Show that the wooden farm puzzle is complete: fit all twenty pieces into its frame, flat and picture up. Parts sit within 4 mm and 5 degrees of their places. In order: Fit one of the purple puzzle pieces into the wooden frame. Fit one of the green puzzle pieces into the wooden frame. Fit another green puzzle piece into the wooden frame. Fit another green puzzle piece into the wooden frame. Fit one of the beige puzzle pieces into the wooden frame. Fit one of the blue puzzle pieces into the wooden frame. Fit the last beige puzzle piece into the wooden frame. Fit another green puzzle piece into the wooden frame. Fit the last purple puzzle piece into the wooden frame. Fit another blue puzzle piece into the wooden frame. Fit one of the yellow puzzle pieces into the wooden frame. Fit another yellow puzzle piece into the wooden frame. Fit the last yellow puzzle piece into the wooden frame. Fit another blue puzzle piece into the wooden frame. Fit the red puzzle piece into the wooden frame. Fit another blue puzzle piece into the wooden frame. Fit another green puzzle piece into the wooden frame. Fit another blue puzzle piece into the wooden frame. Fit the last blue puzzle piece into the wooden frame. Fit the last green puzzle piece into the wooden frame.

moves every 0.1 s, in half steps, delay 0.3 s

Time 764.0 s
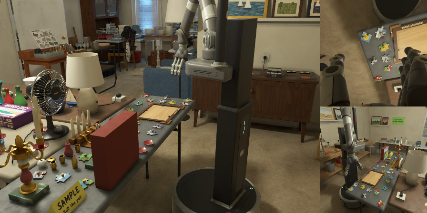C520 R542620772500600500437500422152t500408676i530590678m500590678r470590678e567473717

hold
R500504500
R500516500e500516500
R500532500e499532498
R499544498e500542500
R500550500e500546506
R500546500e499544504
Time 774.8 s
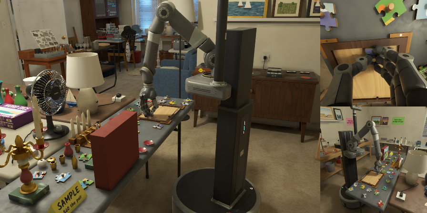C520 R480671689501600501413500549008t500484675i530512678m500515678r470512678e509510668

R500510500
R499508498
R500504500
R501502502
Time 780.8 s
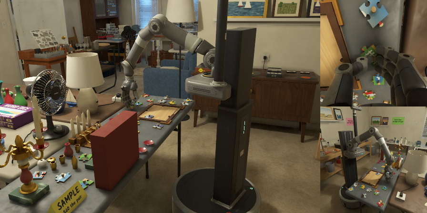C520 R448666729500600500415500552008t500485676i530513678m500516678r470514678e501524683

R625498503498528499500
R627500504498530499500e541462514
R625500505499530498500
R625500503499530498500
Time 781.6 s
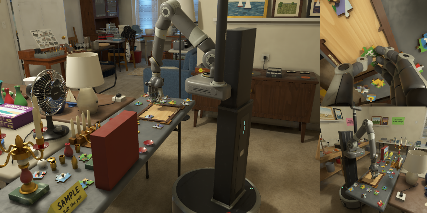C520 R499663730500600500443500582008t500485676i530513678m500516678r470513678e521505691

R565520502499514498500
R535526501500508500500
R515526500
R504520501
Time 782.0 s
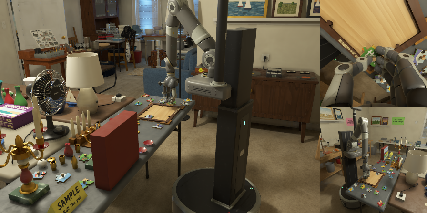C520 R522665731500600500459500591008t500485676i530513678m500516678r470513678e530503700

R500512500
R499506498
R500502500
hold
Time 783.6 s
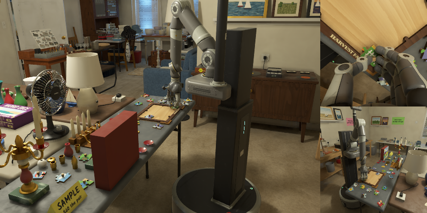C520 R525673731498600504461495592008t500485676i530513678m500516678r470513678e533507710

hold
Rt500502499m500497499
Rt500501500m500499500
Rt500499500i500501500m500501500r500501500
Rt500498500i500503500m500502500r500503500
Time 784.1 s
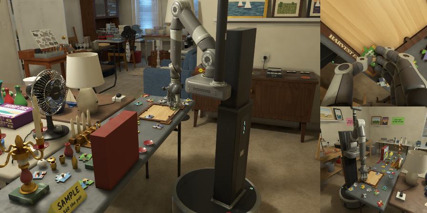C520 R525673731498600504461495592010t500484676i530514678m500517679r470514678e534507711

Rt500496500i500504500m500503500r500504500
Rt500495500i500505500m500504500r500505500
Rt500493500i500507500m500505500r500506500
Rt500494500r500505500
hold
Rr500502500
hold
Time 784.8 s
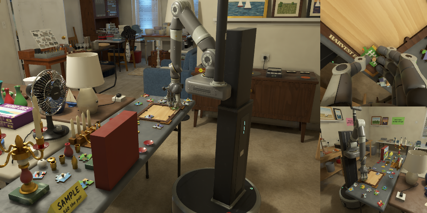C520 R525673731498600504461495592021t500478676i530520678m500522679r470520678e534507711

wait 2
R500494500
R501486502
R500476506500498500500
R496470517500494500500
R492472541500484500500
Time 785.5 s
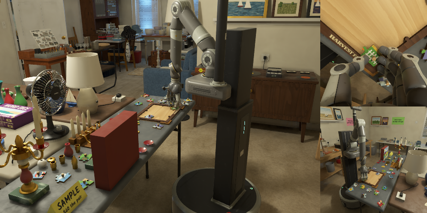C520 R525672731498600504461495592023t500476676i530522678m500523679r470522678e534506709

R487478568499476498500
R481488594498468499500
R477496611498460499500
R480500621498456499500e489538546
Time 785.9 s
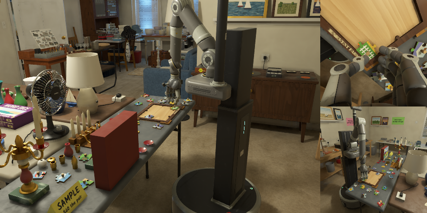C520 R523666740498600504451495587024t500476676i530522678m500523679r470522678e533504705

R478500623499456498500e492544550
R474500622499456498500
R478500621499458498500
R479504609499462498500
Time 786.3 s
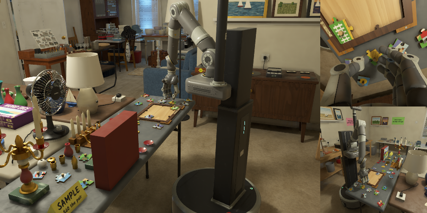C520 R518665766498600501425498566024t500476676i530522678m500523679r470522678e531512715

R482508591500468500500
R488512565502478499500
R492514539502486501500
R494512518
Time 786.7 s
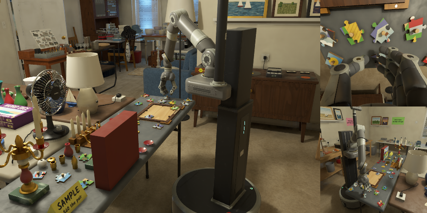C520 R513666790500600499409501541024t500476676i530522678m500523679r470522678e532524727

R499508504
R500504500500500500500
hold
hold
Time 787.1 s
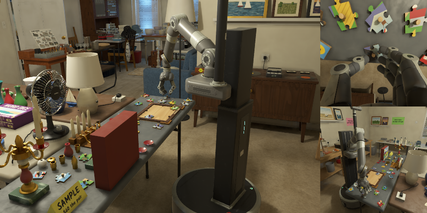C520 R512669796500600500406500535024t500476676i530522678m500523679r470522678e532528731

hold
R499508498t500501499m500498499
R498518499t500503499i500499500m500497499r500499500
R498522501t500500501i500501500m500499499r500501500
R500520500t500502500i500499500m500498500r500499500
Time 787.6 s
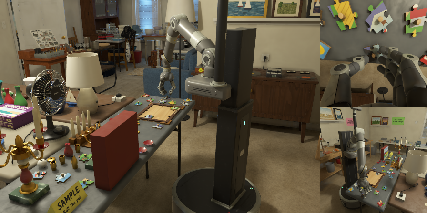C520 R512669796500600500406500535024t500476676i530522678m500523679r470522678e532529731

R500516500i500498500m500497500r500498500
R500510500t500505500i500491500m500496500r500491500
Ri500496500m500496500r500496500
Rt500504500i500496500m500496500r500496500
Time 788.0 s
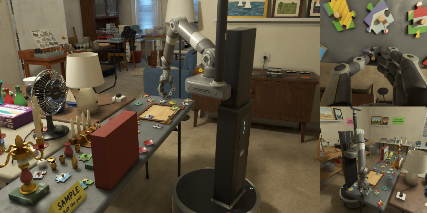C520 R512674796500600499406500535020t500477676i530522678m500520678r470522678e531532733

Rt500504500i500496500m500496500r500496500
Rt500501500i500499500m500501500r500499500
Rt500503499i500498500m500499500r500498500
hold
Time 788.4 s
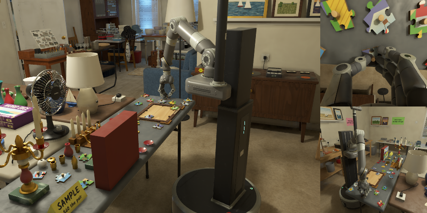C520 R512675796500600500406500535011t500481676i530516678m500516678r470516678e532532733

Rt500504499
Rt500503499m500498499
hold
Ri500499500m500497499r500499500
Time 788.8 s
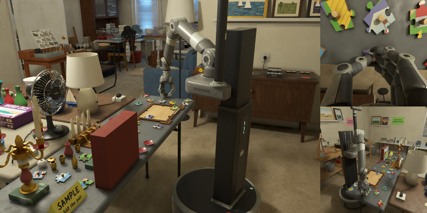C520 R512675796500600500406500535009t500483675i530514678m500516678r470514678e532532733

hold
hold
R500492500
R500484500
R499470498
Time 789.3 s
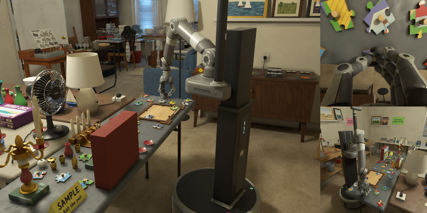C520 R512675796500600500406500535008t500484675i530513678m500516678r470513678e532532733

R497460490
R493458473500504500500
R485464450500508500500
R476476424500510500500
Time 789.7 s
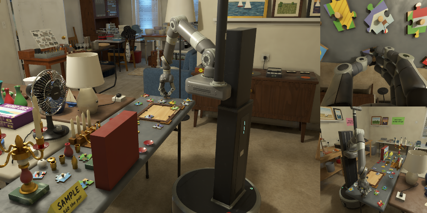C520 R512670795500600500406500535008t500484675i530513678m500516678r470513678e532528730

R472488400499512498500e472458439
R468496384499514498500e466460432
R464498377500516500500e470464431
R466500377500516500500
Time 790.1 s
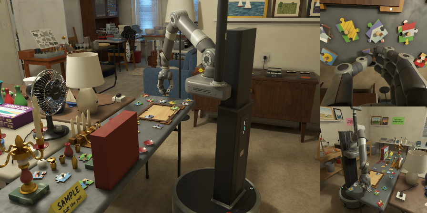C520 R508663782500600500409500541008t500484675i530513678m500516678r470513678e529518719

R466500377498516499500
R464500377498516499500
R464500377498516501500
R464500377498516501500
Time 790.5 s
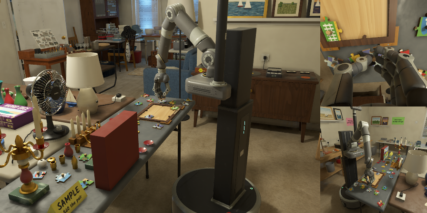C520 R500663755500600501414499552008t500484675i530513678m500516678r470513678e523510704

R464500377498516499500
R467502380498516499500
R469504390500514500500
R475512413500510500500
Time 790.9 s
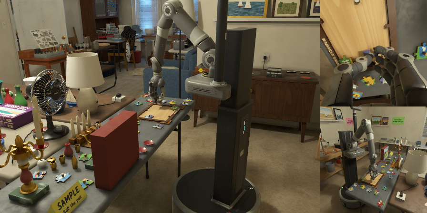C520 R492663727500600500422500562008t500484675i530513678m500516678r470513678e518506687

R482520439498508501500
R491526465
R496526486
R499522496
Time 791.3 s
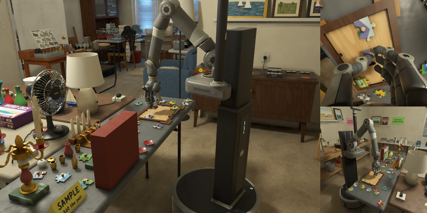C520 R486665705500600500428500570008t500484675i530513678m500516678r470513678e514506675

R498514501m500496499
hold
hold
hold
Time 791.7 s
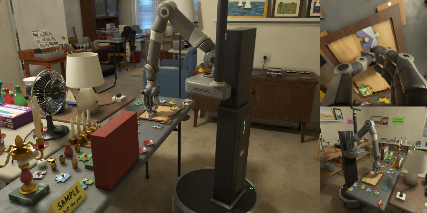C520 R485670702500600499429501571008t500484675i530513678m500516678r470513678e511509677

R502500501503502503500
R504500501505502505500
R504502499t500502500
R500504500501500502500
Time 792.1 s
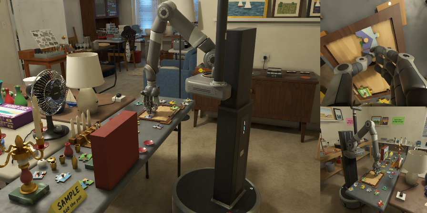C520 R485671702499600500430499571008t500484675i530513678m500515678r470513678e511509677

R498506501
R500508500
R500508500
R500508500
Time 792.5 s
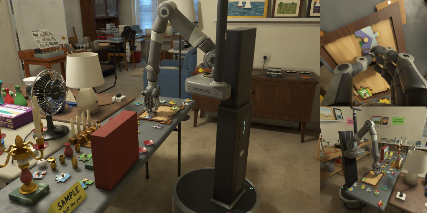C520 R485671702497600501430497571008t500484676i530513678m500515678r470513678e511509678

R500508500
R500506500
hold
hold
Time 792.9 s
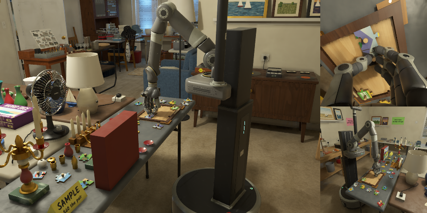C520 R485673702497600501430497571008t500484676i530513678m500515678r470513678e510511679

Rt500501500m500498500
Rt500500499m500499500
Rt500498500i500502500m500502500r500502500
Rt500497500i500503500m500503500r500503500
Rt500496500i500505500m500504500r500505500
Rt500492500i500508500m500506500r500508500
Rt500492500
Rt500492500
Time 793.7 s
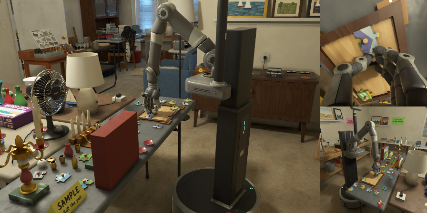C520 R485674702497600501430497571012t500482675i530515678m500517678r470515678e510511679

Rt500494501
hold
hold
Rt500501499m500499499r500499500
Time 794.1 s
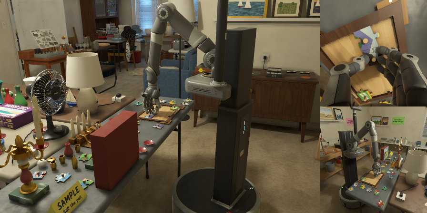C520 R485674702497600501430497571024t500475675i530522678m500522678r470522678e510511679

R500496500t500504499i500499500m500498499
R500490500t500502499i500500501m500499499r500500501
R499482498t500504499i500499500m500499500r500499500
R497474495500504500500
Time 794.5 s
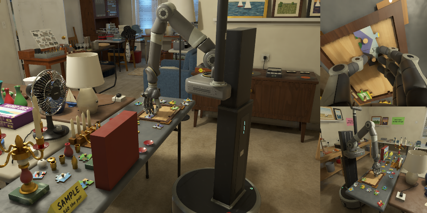C520 R485674702497600501430497571026t500473676i530522678m500522678r470522678e510511679

R487470483500512500500t500500501i500501500m500501501r500501500e505486449
R472474464499524498500i500501500r500501500e495492427
R457482445499536498500t500499501e488502414
R447490429499546498500e483514401
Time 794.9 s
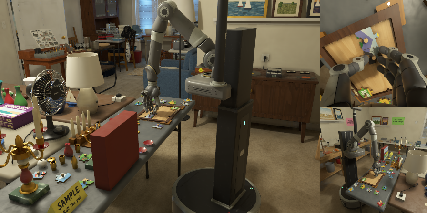C520 R484669701497600501432497573021t500476675i530521678m500521678r470521678e512507673

R438496419499554498500e481524393
R432500412499558498500
R434504414499556498500
R444506426498548501500
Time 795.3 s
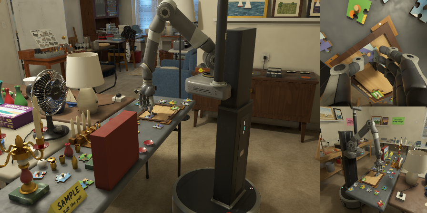C520 R474665688499600501457498590024t500475676i530522678m500522678r470522678e509510652

R456510443498538501500
R472514464498526501500
R484514479500514500500
R494510493
